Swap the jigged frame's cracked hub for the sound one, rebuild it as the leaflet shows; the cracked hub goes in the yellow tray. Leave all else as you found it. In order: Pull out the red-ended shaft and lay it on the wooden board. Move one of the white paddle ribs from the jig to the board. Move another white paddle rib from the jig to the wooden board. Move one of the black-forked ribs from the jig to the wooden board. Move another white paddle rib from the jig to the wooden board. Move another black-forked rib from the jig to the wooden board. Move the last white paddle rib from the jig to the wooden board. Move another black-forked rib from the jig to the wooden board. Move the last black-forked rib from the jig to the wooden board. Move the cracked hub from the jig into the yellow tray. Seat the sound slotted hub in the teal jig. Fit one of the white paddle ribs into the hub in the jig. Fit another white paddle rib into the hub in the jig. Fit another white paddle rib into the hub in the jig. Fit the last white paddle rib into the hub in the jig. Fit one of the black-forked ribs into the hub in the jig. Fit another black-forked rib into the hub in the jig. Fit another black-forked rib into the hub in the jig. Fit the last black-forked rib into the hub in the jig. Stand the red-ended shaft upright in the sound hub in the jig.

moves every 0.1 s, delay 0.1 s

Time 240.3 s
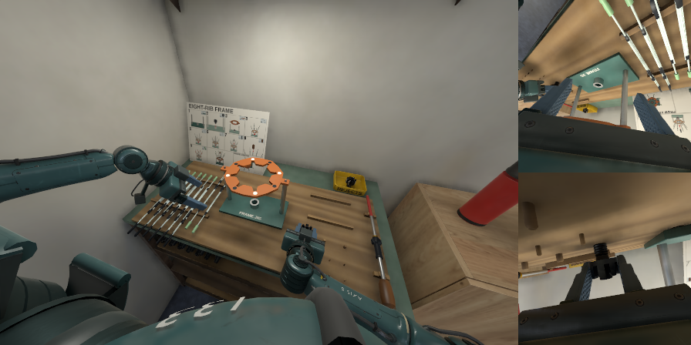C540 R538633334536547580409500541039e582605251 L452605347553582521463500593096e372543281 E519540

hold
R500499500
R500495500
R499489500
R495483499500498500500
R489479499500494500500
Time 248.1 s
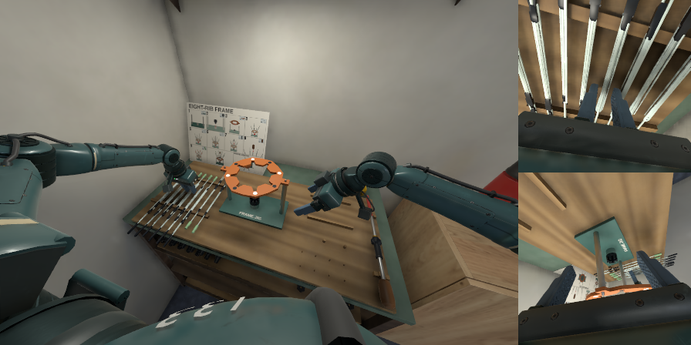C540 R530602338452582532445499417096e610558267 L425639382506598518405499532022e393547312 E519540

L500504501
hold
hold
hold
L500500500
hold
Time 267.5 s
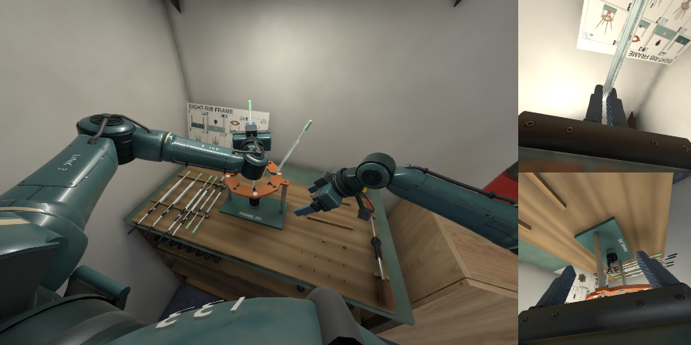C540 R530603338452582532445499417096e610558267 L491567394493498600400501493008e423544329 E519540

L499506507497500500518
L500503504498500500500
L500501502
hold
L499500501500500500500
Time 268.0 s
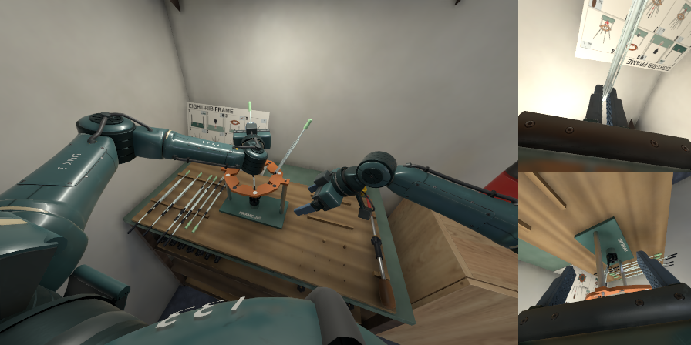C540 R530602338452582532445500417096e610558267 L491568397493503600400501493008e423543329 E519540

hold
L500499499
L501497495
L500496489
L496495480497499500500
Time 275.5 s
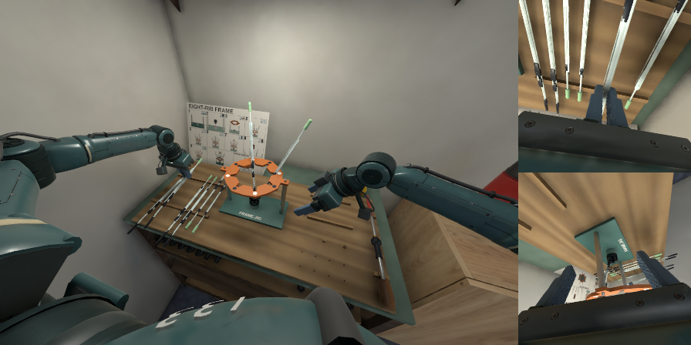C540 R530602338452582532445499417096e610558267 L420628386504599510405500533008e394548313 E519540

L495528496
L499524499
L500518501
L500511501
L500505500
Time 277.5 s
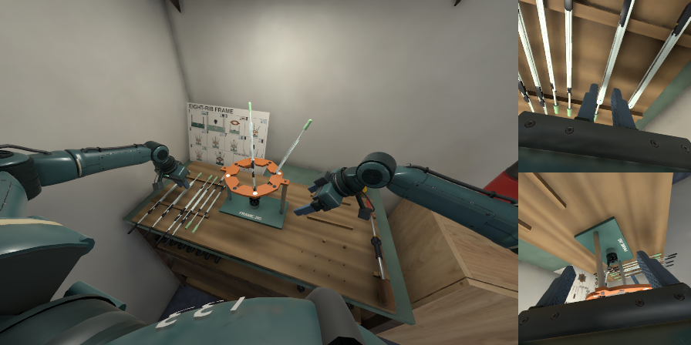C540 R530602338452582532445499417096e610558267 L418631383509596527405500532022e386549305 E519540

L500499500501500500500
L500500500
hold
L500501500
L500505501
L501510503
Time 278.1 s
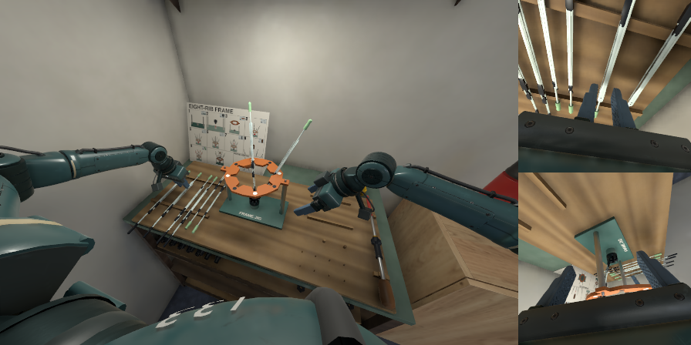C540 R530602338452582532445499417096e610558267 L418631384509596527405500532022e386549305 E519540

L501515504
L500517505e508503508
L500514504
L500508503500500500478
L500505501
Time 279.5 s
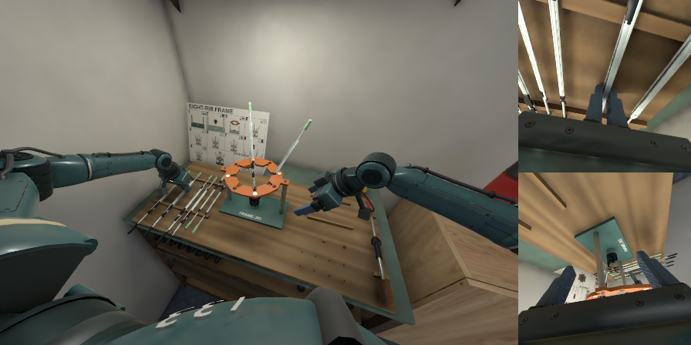C540 R530602338452582532445499417096e610558267 L419639386509596527405500532008e390551308 E519540

L500481500
L501473501501500499500
L507470504503501498500
L513471507505502498500
L517471510508502498500
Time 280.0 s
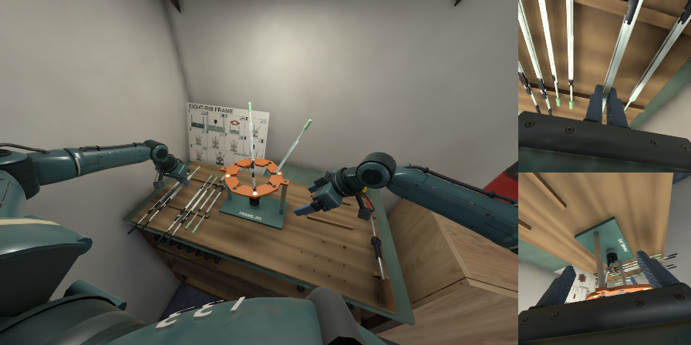C540 R530602338452582532445499417096e610558267 L421627387511595530406500533008e387548306 E519540

L518472510509502497500
L519475510509503496500
L518477509509503496500
L513483507507502497500
L508489504504502499500
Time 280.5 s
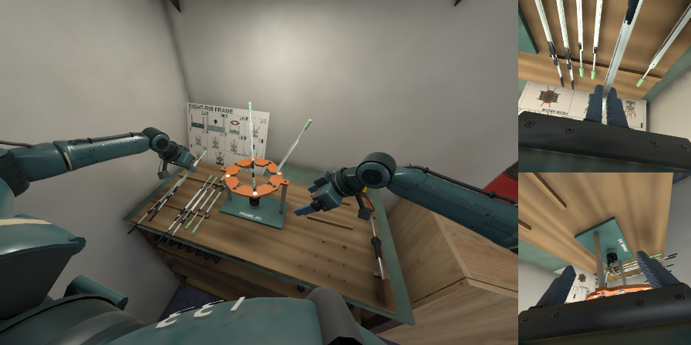C540 R530602338452582532445499417096e610558267 L430613392518588544407500537008e385546304 E519540

L504495502502501499500
hold
hold
L504497501501501500500
L509491503504502499500
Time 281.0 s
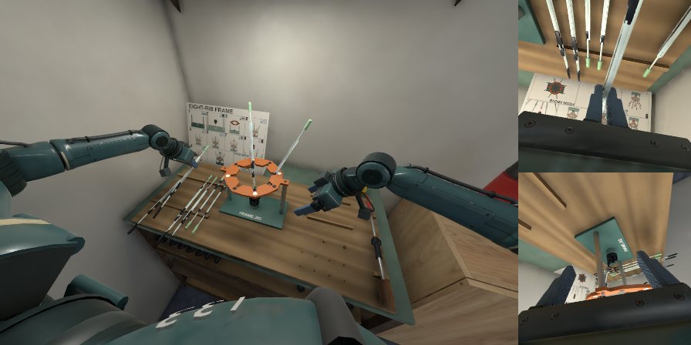C540 R530602338452582532445499417096e610558267 L432611393520586546408500538008e385546304 E519540

L517480506508503497500
L523471508512504494500
L531461509517505492500
L536453509522507489500
L536448506523507488500e493495492
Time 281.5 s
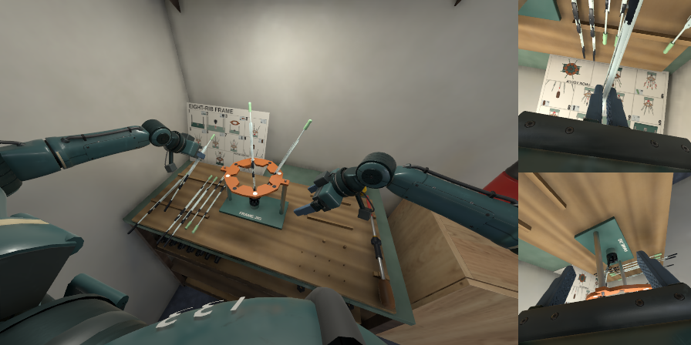C540 R530602338452582532445499417096e610558267 L446593397534568565412500547008e383545302 E519540

L533444502524506487500e494495492
L529441499524506486500
L524440496523505486500
L521439493521503486500
L518438491520502486500
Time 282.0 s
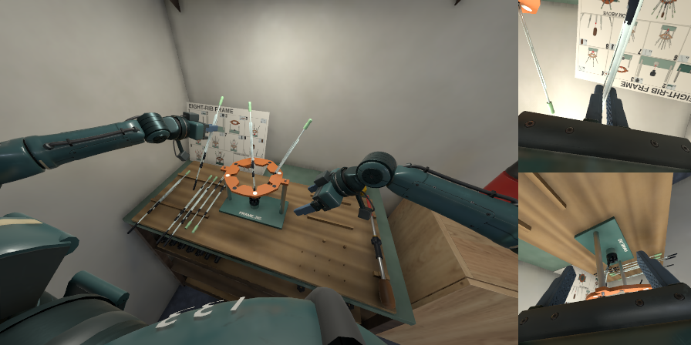C540 R530602338452582531445499417096e610558267 L461564397552528581416500554008e380544297 E519540

L515439489520500487500
L514440488519498488500
L515442483520496488500
L517446475521493488500
L519460465521489489500e510514512
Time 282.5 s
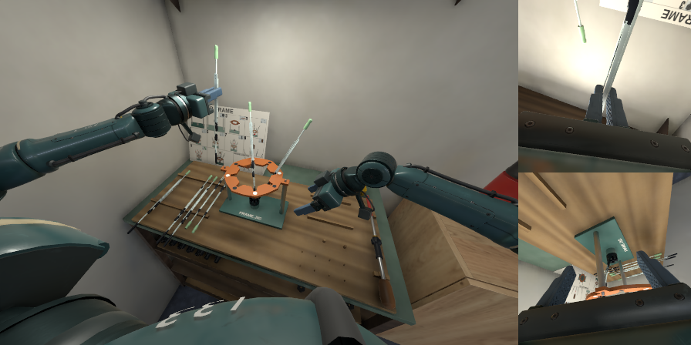C540 R530602338452582532445499417096e610558267 L470529388549481585413500550008e381550299 E519540

L522475456520485491500
L524492451517483493500
L524506451513482495500
L524515452511482497500
L524520454509482499500e553543524
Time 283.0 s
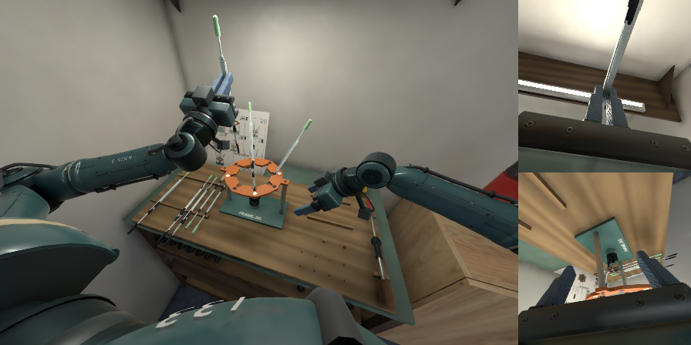C540 R530602338452582532445499417096e610558267 L481525365522453585403500525008e398566311 E519540

L526523457507482499500e558541520
L526525461507484500500
L523528467506486501500
L519532474504489501500
L511534486502494501500
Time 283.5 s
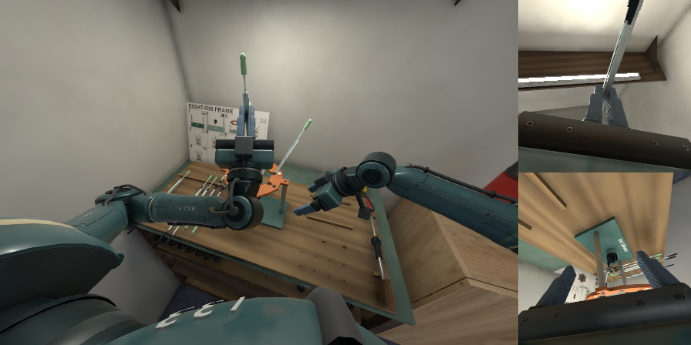C540 R530602338452582532445499417096e610558267 L493538343497442581400500496008e424586315 E519540

L504533496
L501527500e496514487
L500518501e497512489
L501509500
hold
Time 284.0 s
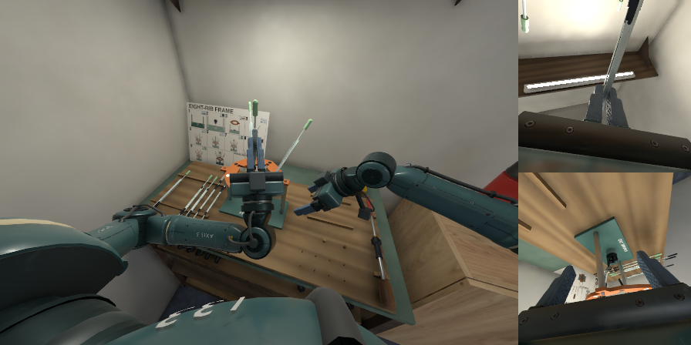C540 R530602338452582532445499417096e610558267 L495551341495441580400500493008e424592309 E519540

hold
hold
L499504500
L499510498501500500500
L499518497
L499524497501500499500
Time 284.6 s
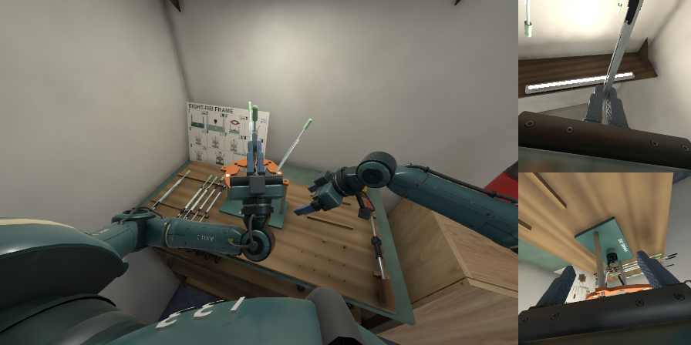C540 R530602338452582532445499417096e610558267 L495554340495440580400500493008e423593308 E519540

L499525497
L500523498
L500519500e498509489
L500514501e498508489
L500510500e499505493
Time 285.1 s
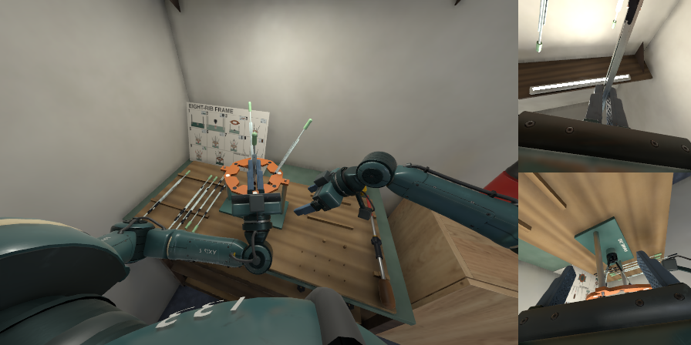C540 R530602338452582532445499417096e610558267 L494566339494440579400500493008e422598302 E519540

L500507500
L500504500
hold
hold
hold
L500504500501500500500
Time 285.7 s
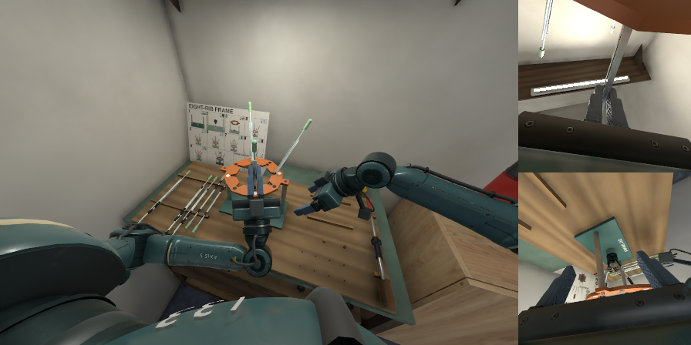C540 R530602338452582532445499417096e610558267 L494569339494440580400501493008e422599302 E519540

L500507499502500500500
L501509495503500500500
L501508491505500500500
L500506492505500501500
L500505494504500501518e499505494
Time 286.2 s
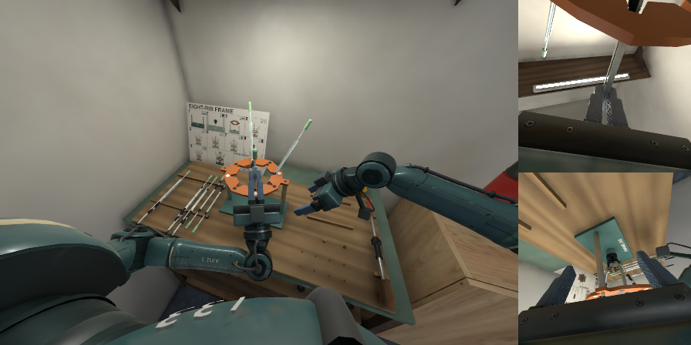C540 R530602338452582532445499417096e610558267 L495573336494435576400501493008e423600300 E519540

L500504497
hold
hold
hold
hold
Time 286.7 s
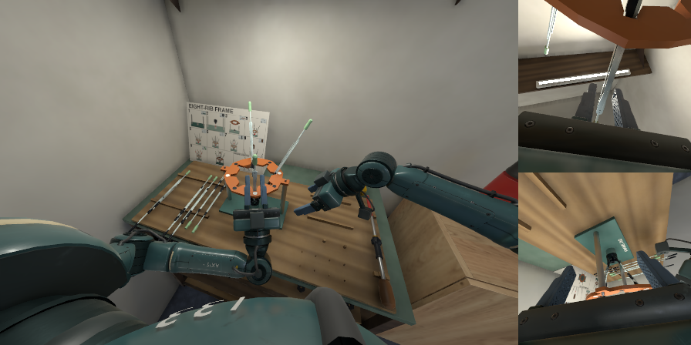C540 R530602338452582532445499417096e610558267 L495574335495433574400500493026e423601299 E519540

L500501499
L500504495
L500508491
L495515490496502500500e493507486
L487519492491504500500e481506478
L475517503484506500500
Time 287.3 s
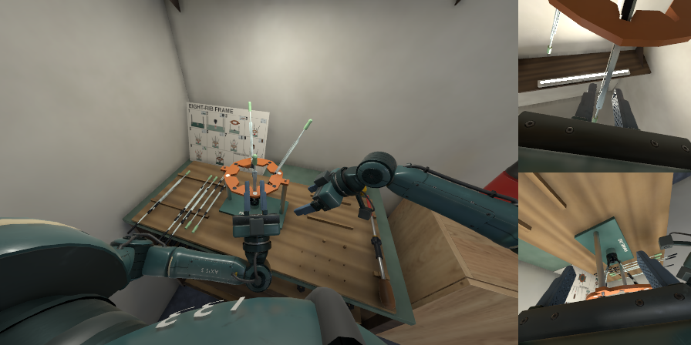C540 R530602338452582532445499417096e610558267 L492580331497438579400500496026e419603293 E519540

L464514516478508500500
L457511524474510501500
L454510528472510502500
L454511530471509502500
L455514531470508503496
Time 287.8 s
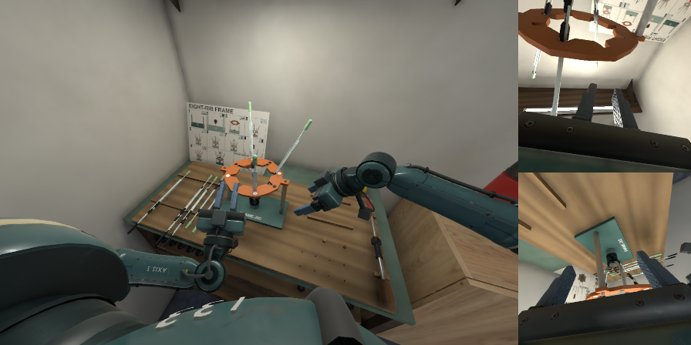C540 R530602338452582532445499417096e610558267 L472586343512476596401499512026e388581290 E519540

L456517532470506505500
L456520533470503506500
L458524534470500506500
L460526535471497505500
L463527534473496504500
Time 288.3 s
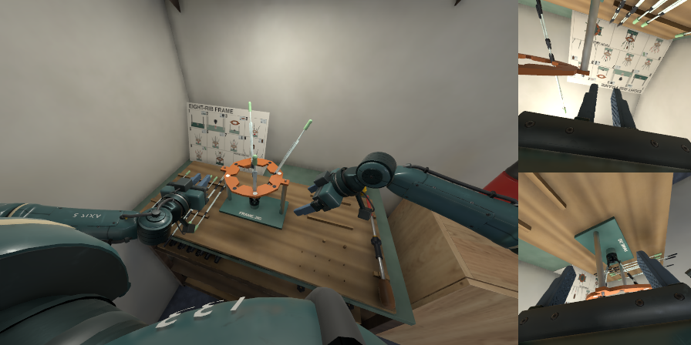C540 R530602338452582532445499417096e610558267 L449596361518532593402499519022e374547286 E519540

L465527532474496504500
L466526529474497504500
L467526525474499504500
L465525521475501504500
L463524518474504504500
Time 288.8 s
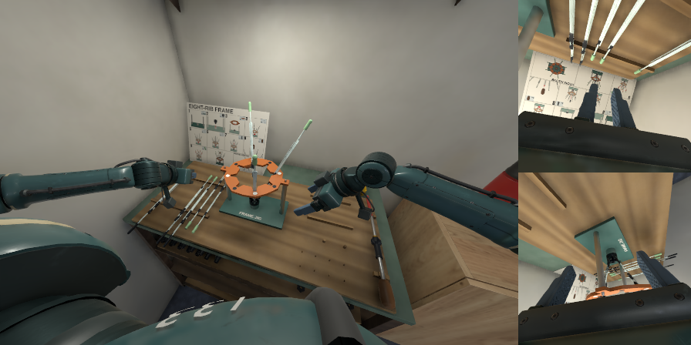C540 R530602338452582532445500417096e610558267 L430611377510573568401499515022e375549288 E519540

L460523516473506505500
L459523513473508506500e517518525
L459523510474510506500
L466523509479509506500
L476523506485506505500
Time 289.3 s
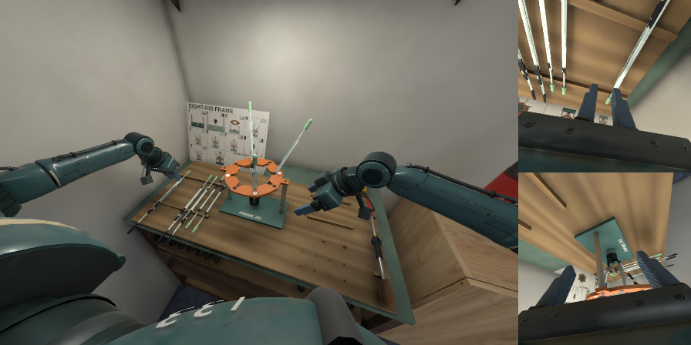C540 R530602338452582532445500417096e610558267 L408623385508597525404500528022e385558301 E519540

L487520503492503503500
L495515502
L499508501
hold
hold
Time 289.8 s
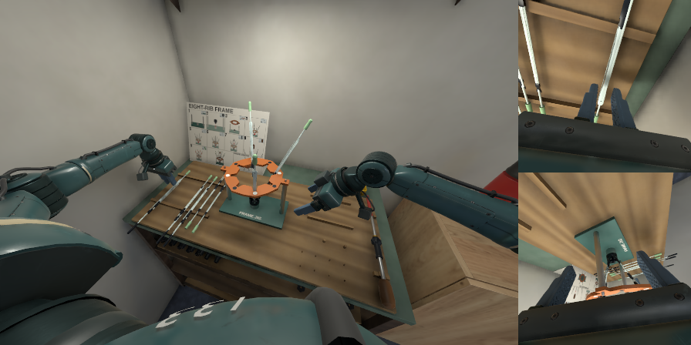C540 R530602338452582532445500417096e610558267 L404631386506599514405501532022e390562305 E519540

hold
L498505500
L498510500500499501500
L499516501
L500518503
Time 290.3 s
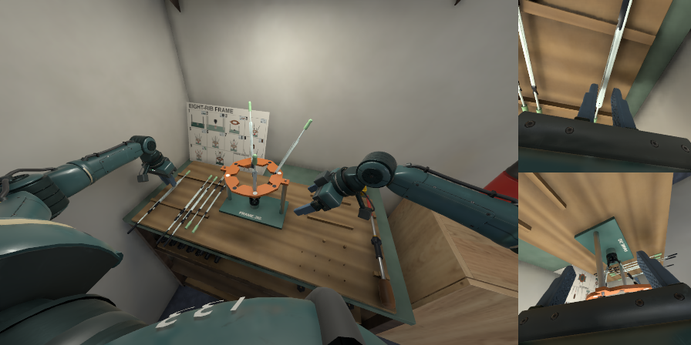C540 R530602338452582532445499417096e610558267 L403633386504599514405500532022e391563306 E519540

L500514503
L500509502500500500478
L500505500
L500502500
hold
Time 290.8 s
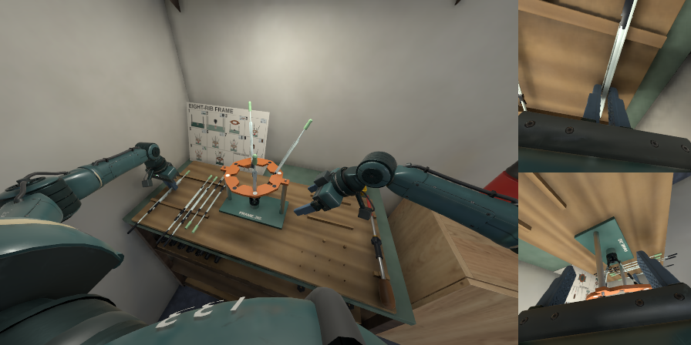C540 R530602338452582532445499417096e610558267 L403639387504599514405500531008e393565307 E519540

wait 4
L500500500
L500496500
L500490500
L501480500
L503472501501501500500
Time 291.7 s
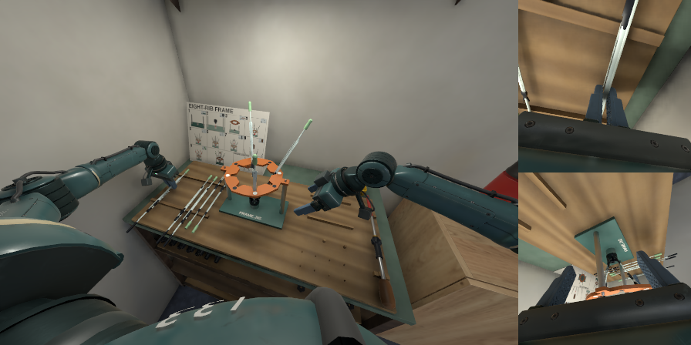C540 R530602338452582532445499417096e610558267 L403633387504599515405500532008e392564306 E519540

L509470502502503499500
L515471504503504499500
L520472505505505498500
L522474505505505498500
L522476505505505497500
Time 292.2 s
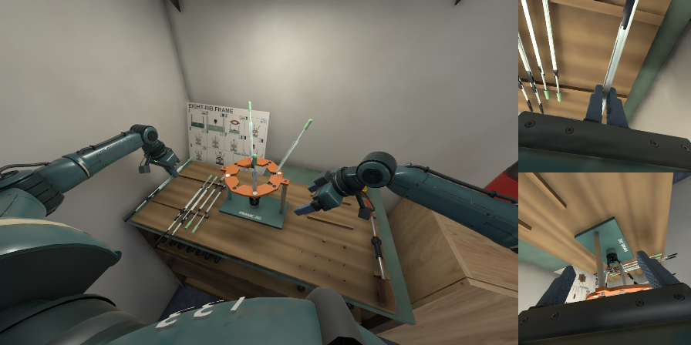C540 R530602338452582532445499417096e610558267 L411619389508597521408499538008e389559305 E519540

L522477505505505497500
L517483503504504498500
L510490502502503499500
L504496501
hold
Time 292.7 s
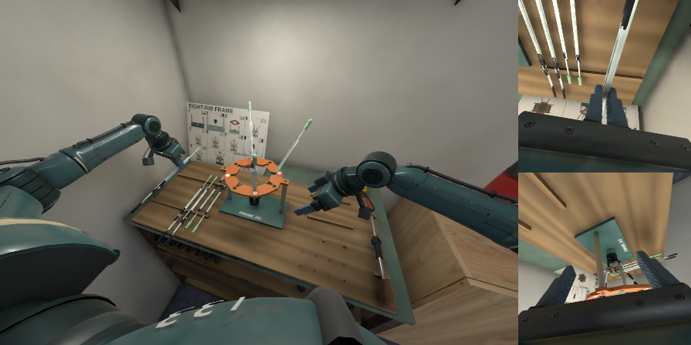C540 R530602338452582532445499417096e610558267 L419611391512596526410500544008e389558305 E519540

hold
hold
L505496501502501499500e499496501
L510490502503502499500
L517481503504504498500
L525475504506506496500
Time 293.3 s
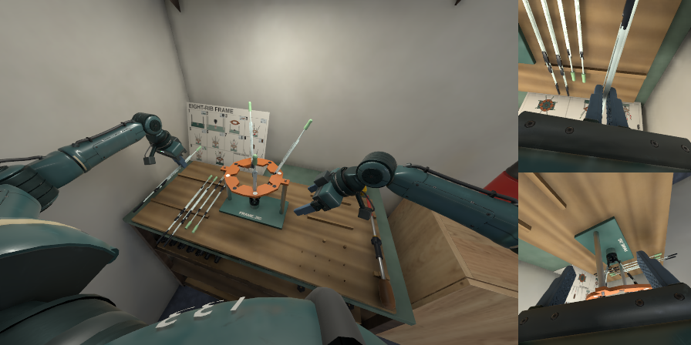C540 R530602338452582532445499417096e610558267 L422608392514595528411499546008e388557306 E519540

L534467504508509495500
L539461503510511494500
L541457502510512493500
L541456501510512492500
L541456500511512491500
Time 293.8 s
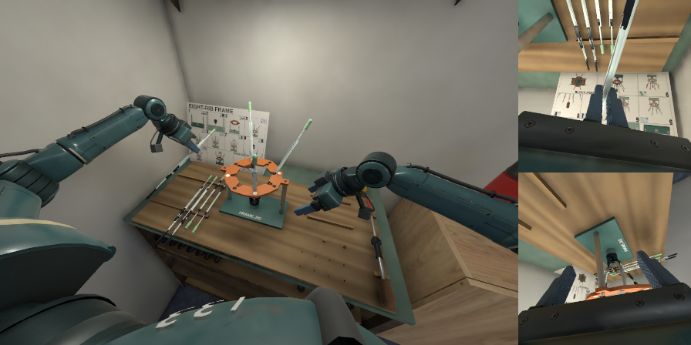C540 R530602338452582532445499417096e610558267 L442588394531587539421500562008e390555307 E519540

L540454498512512490500
L538453495511512489500e502495503
L536452494511512487500e502495503
L535450492512512486500e501496502
L533449490512511484500e502501502
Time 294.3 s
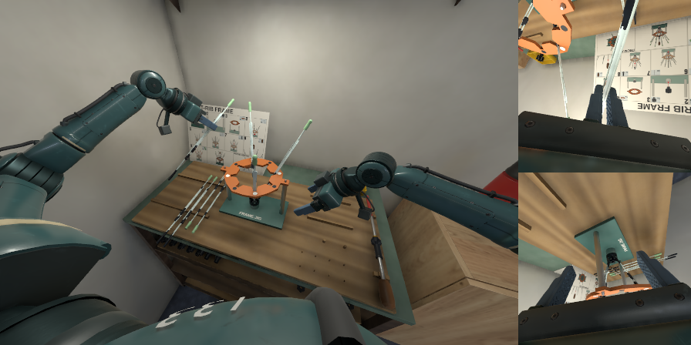C540 R530602338452582532445499417096e610558267 L463563392557568546437500578008e391553309 E519540

L530447488512511482500e501501501
L528447486513512480500e500504499
L525447483514512477500
L521451480514512474500
L514461478513512472500
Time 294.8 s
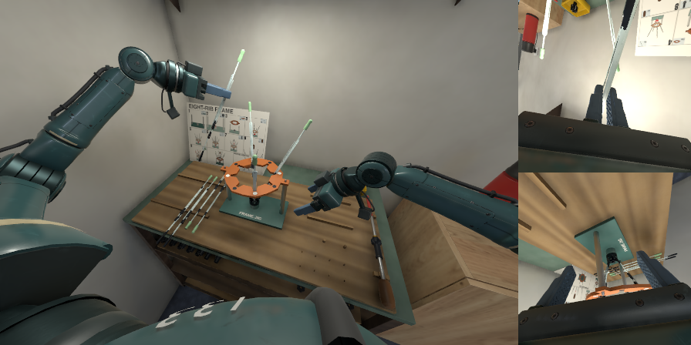C540 R530602338452582532445499417096e610558267 L478534384585529543455500589008e391556309 E519540

L506473475511513472500
L498491473509514472500
L490508472508515472500e514558481
L483525474507515474500e525566477
L481535477505514477500e541569477
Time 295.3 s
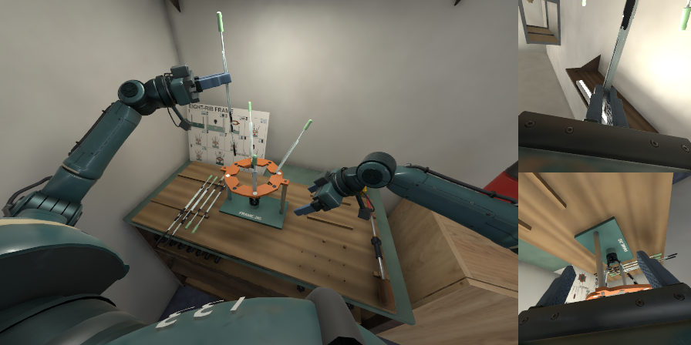C540 R530602338452582532445499417096e610558267 L477529368594470518481500598008e397582300 E519540

L484541485503511482500e544557480
L489542493502508488500
L495539498
L499535501500502499500
L500526502
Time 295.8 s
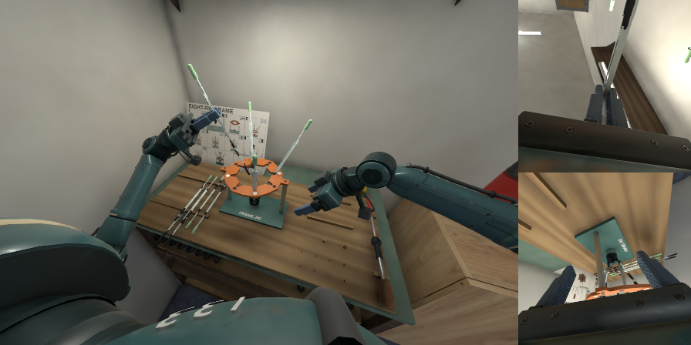C540 R530602338452582532445499417096e610558267 L471549364588452506493499600008e411601292 E519540

L500517501
L501508500
L501503500
hold
hold
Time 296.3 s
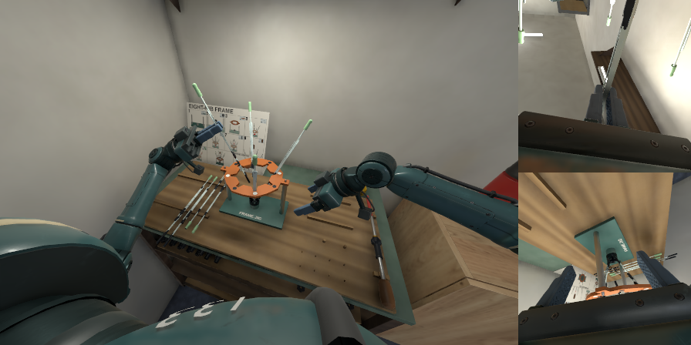C540 R530602338452582532445499417096e610558267 L471554364588452506493500600008e413602291 E519540

L500504498
L500509495
L499517493499500499500
L499523492e501508486
L500526494e501507488
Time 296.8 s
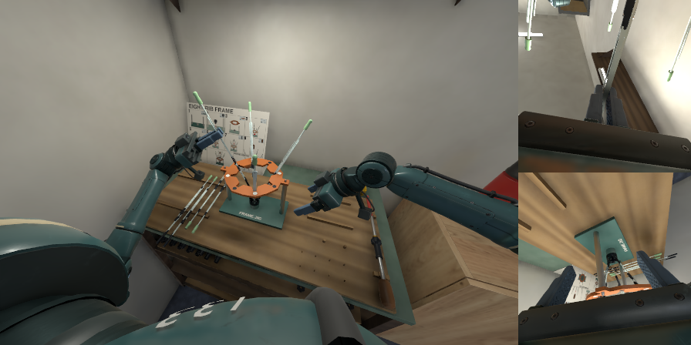C540 R530602338452582532445499417096e610558267 L471562361587452506493501600008e413604286 E519540

L500525497e503505492
L500519499e504504495
L500514499e503502497
L500510500e502502498
L500508500e501501499
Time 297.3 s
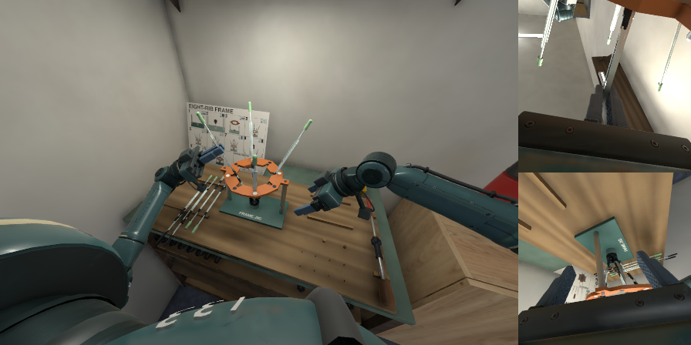C540 R530602338452582532445499417096e610558267 L471571361587452506493501600008e415606284 E519540

Le500501499
hold
hold
hold
hold
L500504501500500499500
